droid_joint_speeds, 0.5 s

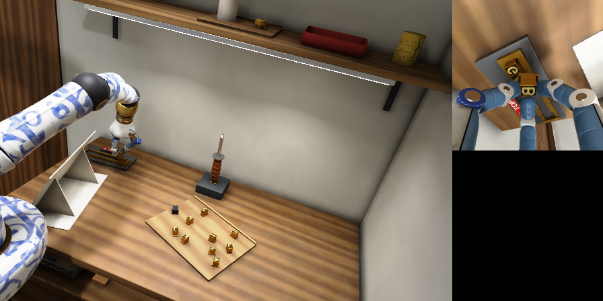R joints 2 65 36 63 -26 55 -117, 641 217 77, 1 21 -98, -83 55 11, 14, tips 0 -16 147, 15 10 147, -9 5 144. Torso joints 553. Base. Camera -107 -689 801, 75 43 -50, 57 -80 17

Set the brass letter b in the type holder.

[-0.45, 0.24, 0.12, -0.49, -0.10, 0.33, -0.45, 1.00, 0.000, 0.000, 0.000, 0.000, 0.000, 0.000, 0.000, 0.000, 0.000, 0.000, 0.000, 0.000, 0.000]
